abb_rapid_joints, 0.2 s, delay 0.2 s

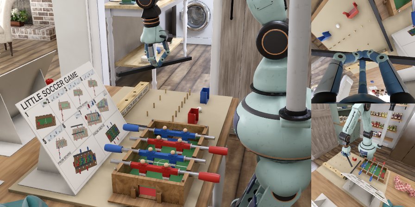R joints 6 17 114 -8 49 -26, 407 -69 249, -9 -10 -99, 90 43 -12, 7, tips 0 -8 143, 5 1 145, -20 9 146. Torso joints 315. Base. Camera 38 1245 661, 25 -89 -39, -96 -27 -2
MoveAbsJ [6.0,16.8,114.2,-7.5,49.3,-26.4], vmax, fine, tool0;
g_MoveTo 7.3;
Set_thumb [0.0,-8.0,143.4];
Set_index [5.2,0.7,145.0];
Set_middle [-19.6,9.2,145.8];
Set_torso [315.0];
Set_base [0.0,0.0,0.0];

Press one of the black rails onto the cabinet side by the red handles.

MoveAbsJ [-7.4,6.2,130.2,-9.5,40.6,-11.1], vmax, fine, tool0;
g_MoveTo 16.8;
Set_thumb [0.0,10.0,131.5];
Set_index [-21.8,-13.3,120.2];
Set_middle [12.2,-5.9,123.9];
